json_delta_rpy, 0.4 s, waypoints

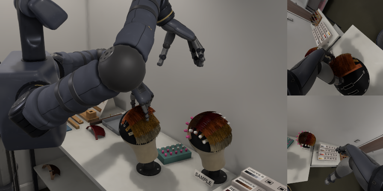R 487 -148 618, 0 0 -100, 100 0 0, 96, tips 15 -12 123, 21 106 124, 4 106 125, -13 107 122, -28 104 102. L 433 146 325, 10 37 -92, -49 83 28, 52, tips 15 -2 125, 15 -94 126, 6 -45 63, -10 -43 56, -22 -42 51. Base. Camera 189 -1001 849, 20 91 -36, 98 -21 3

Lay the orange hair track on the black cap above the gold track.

{"right": {"position": {"x": 0.1, "y": 0.1, "z": 0.0}}, "left": {"position": {"x": 1.8, "y": 3.1, "z": -10.0}, "rotation": {"roll": -0.2, "pitch": 0.0, "yaw": 0.2}, "grip": 0.38, "thumb": {"thumb_x": 0.0, "thumb_y": -10.9, "thumb_z": 0.4}, "index": {"index_x": 0.6, "index_y": 10.7, "index_z": 1.0}, "middle": {"middle_x": 0.0, "middle_y": -0.1, "middle_z": 0.0}, "ring": {"ring_x": -0.1, "ring_y": -0.2, "ring_z": -0.3}, "little": {"little_x": 0.6, "little_y": 0.4, "little_z": 0.3}}}
